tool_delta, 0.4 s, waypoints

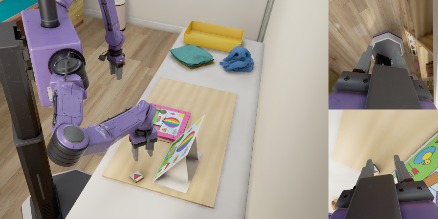R -20 915 873, 1 100 1, 89 -1 45, 51. L -188 913 1432, 0 100 0, 62 0 -78, 51. Base. Camera 1781, 4 62 78, 100 -7 0

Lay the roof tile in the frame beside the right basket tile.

R446452525501499469500 L502499501 B500500501
